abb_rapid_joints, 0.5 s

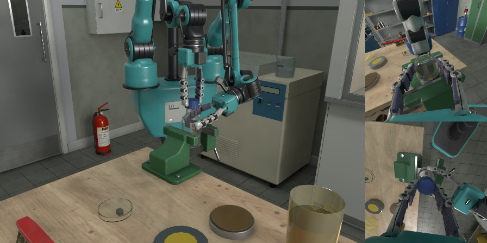R joints -5 20 123 0 90 -13, 530 -138 224, 0 0 -100, -30 95 0, 43. L joints -9 51 164 69 74 96, 529 -131 145, 14 -93 -34, -99 -15 0, 64. Torso joints 280. Camera 1457 -537 505, -88 35 -34, 37 93 1
T_ROB_R: MoveAbsJ [-4.7,20.4,122.9,-0.2,89.7,-12.6], vmax, fine, tool0;
T_ROB_R: g_MoveTo 42.9;
T_ROB_L: MoveAbsJ [-8.9,51.2,163.8,69.2,73.8,95.9], vmax, fine, tool0;
T_ROB_L: g_MoveTo 63.6;
Set_torso [280.2];

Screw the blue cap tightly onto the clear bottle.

T_ROB_R: MoveAbsJ [-4.6,21.1,123.9,0.0,89.8,-78.2], vmax, fine, tool0;
T_ROB_R: g_MoveTo 33.0;
T_ROB_L: MoveAbsJ [-8.9,51.3,163.8,69.1,73.8,95.9], vmax, fine, tool0;
T_ROB_L: g_MoveTo 53.8;
